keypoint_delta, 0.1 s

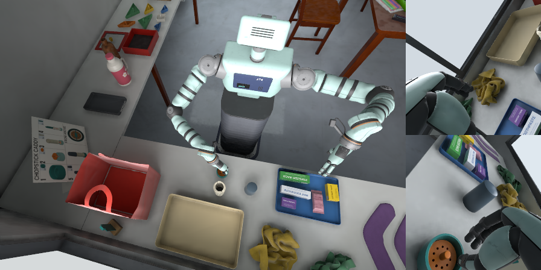R 28 1097 286, -1 100 1, 78 1 -63, 17, tips 10 24 104, 18 54 105, 3 54 106. L 432 789 225, 0 100 0, 52 0 86, 81, tips 13 10 103, 18 -89 104, 3 -89 105. Base. Camera 1183, -7 91 42, 100 7 0

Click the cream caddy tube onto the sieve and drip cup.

R497491494499499502506499496t500499500i500500501m500500500 L500500500499500500499500500 B500500500
